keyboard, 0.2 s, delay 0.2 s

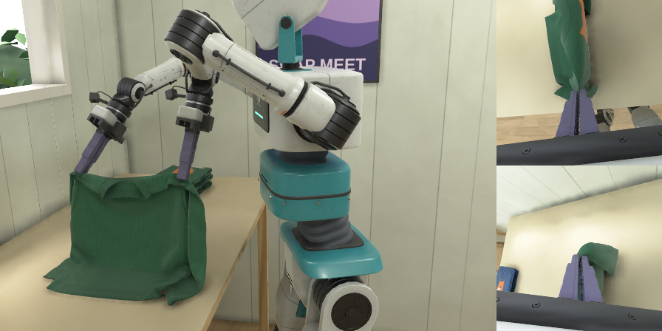R -452 323 1246, -47 77 -44, 19 57 80, 4. L -171 323 1172, -23 95 -22, 22 27 94, 4. Base. Camera 1379, -1 25 97, 100 2 0

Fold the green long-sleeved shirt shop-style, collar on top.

R> d4 f14 w17 z2 L> d3 f15 w16 x3
